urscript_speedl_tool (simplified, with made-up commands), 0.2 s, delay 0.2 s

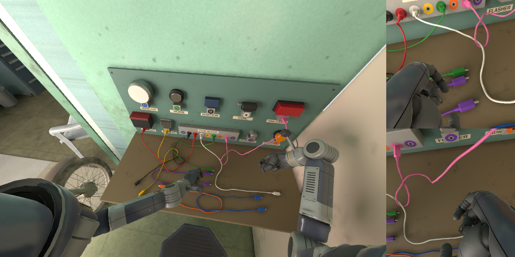R 296 595 273, -72 65 -24, 36 65 67, 25, tips 17 19 106, 16 75 108, 7 43 74, -10 40 66, -21 39 59. L 48 730 257, 51 86 -2, -9 3 -100, 22, tips 17 -21 106, 17 -73 107, 6 -43 74, -10 -40 66, -22 -39 59. Base. Camera 757, 0 76 65, 100 0 0

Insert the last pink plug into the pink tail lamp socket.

right: speedl(in_tool([-0.001, 0.001, -0.001, 0.00, 0.00, 0.00]), a=5)
right: rq_move(189)
right: set_thumb([0.000, 0.000, 0.000])
right: set_index([0.000, 0.000, 0.000])
right: set_middle([0.000, 0.000, 0.000])
right: set_ring([0.000, 0.000, 0.000])
right: set_little([0.000, 0.000, 0.000])
left: speedl(in_tool([-0.002, 0.003, 0.057, 0.01, 0.00, -0.02]), a=5)
left: rq_move(214)
left: set_thumb([0.000, -0.005, 0.000])
left: set_index([0.000, 0.016, 0.000])
left: set_middle([0.000, 0.000, 0.000])
left: set_ring([0.000, 0.000, 0.000])
left: set_little([0.000, 0.000, 0.000])
set_base([0.000, 0.000, 0.00])
